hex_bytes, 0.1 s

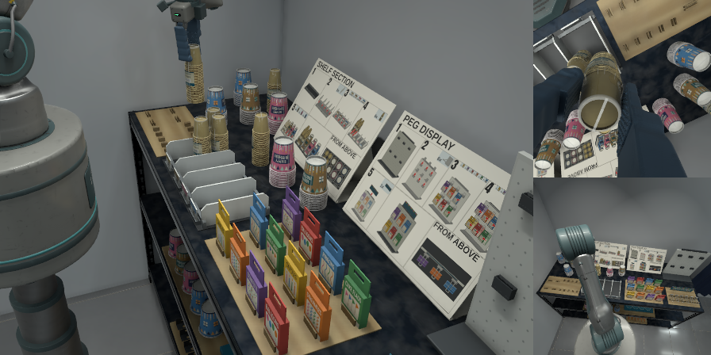R -195 419 1401, 6 99 12, 35 -13 93, 42. Base. Camera 746, 1 51 86, 100 -2 0

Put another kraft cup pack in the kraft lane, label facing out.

8047D28D48008008008F8800800800
